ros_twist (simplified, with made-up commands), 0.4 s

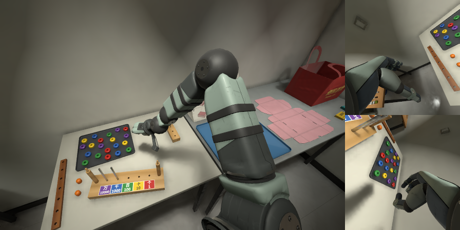R 569 -217 176, 37 -27 -89, 73 68 10, 9, tips 14 24 91, 14 55 92, 6 37 62, -9 34 55. L 541 289 308, 0 1 -100, -99 -13 0, 81, tips 13 10 103, 18 -89 104, 3 -89 105, -11 -90 102. Base. Head -38 42. Camera 120 -52 711, 58 -46 -67, -62 -78 0

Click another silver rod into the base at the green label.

right_twist: {linear: {x: 0.062, y: -0.227, z: 0.001}, angular: {x: 0.01, y: 0.01, z: -0.47}}
right_gripper: {position: 0.009}
right_thumb: {thumb_x: 0.000, thumb_y: 0.000, thumb_z: 0.000}
right_index: {index_x: 0.000, index_y: 0.000, index_z: 0.000}
right_middle: {middle_x: 0.000, middle_y: 0.000, middle_z: 0.000}
right_ring: {ring_x: 0.000, ring_y: 0.000, ring_z: 0.000}
left_twist: {linear: {x: 0.000, y: -0.001, z: 0.000}, angular: {x: 0.00, y: 0.00, z: 0.00}}
left_gripper: {position: 0.081}
left_thumb: {thumb_x: 0.000, thumb_y: 0.000, thumb_z: 0.000}
left_index: {index_x: 0.000, index_y: 0.000, index_z: 0.000}
left_middle: {middle_x: 0.000, middle_y: 0.000, middle_z: 0.000}
left_ring: {ring_x: 0.000, ring_y: 0.000, ring_z: 0.000}
cmd_vel: {linear: {x: 0.000, y: 0.000}, angular: {z: 0.000}}
head: {pan: 0.00, tilt: 0.00}
